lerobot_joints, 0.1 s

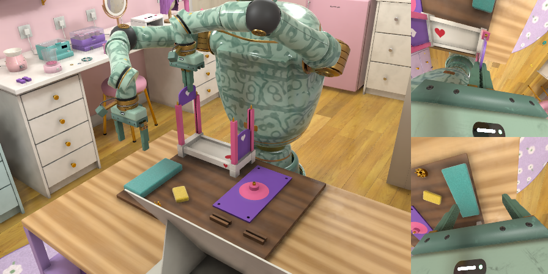R joints 112 32 -104 87 -111 97 -157, 565 -161 905, 1 0 -100, 1 -100 0, 98. L joints 137 -12 -98 91 151 -92 124, 330 -122 1010, 0 1 -100, 0 -100 -1, 3. Torso joints 229. Base. Camera 1234 686 1501, -67 -56 -49, -61 79 -5
{"right_j1.pos": 112.1, "right_j2.pos": 32.5, "right_j3.pos": -103.8, "right_j4.pos": 87.2, "right_j5.pos": -111.1, "right_j6.pos": 97.2, "right_j7.pos": -157.1, "right_grip.pos": 89, "left_j1.pos": 136.6, "left_j2.pos": -12.5, "left_j3.pos": -97.9, "left_j4.pos": 91.5, "left_j5.pos": 151.4, "left_j6.pos": -91.5, "left_j7.pos": 124.4, "left_grip.pos": 3, "t1.pos": 229.0, "forward.pos": 0.0, "left.pos": 0.0, "turn_left.pos": 0.0}

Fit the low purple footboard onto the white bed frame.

{"right_j1.pos": 112.1, "right_j2.pos": 32.5, "right_j3.pos": -103.8, "right_j4.pos": 87.2, "right_j5.pos": -111.1, "right_j6.pos": 97.2, "right_j7.pos": -157.1, "right_grip.pos": 89, "left_j1.pos": 135.0, "left_j2.pos": -12.8, "left_j3.pos": -99.1, "left_j4.pos": 92.6, "left_j5.pos": 148.9, "left_j6.pos": -89.5, "left_j7.pos": 124.6, "left_grip.pos": 0, "t1.pos": 229.0, "forward.pos": 0.0, "left.pos": 0.0, "turn_left.pos": 0.0}
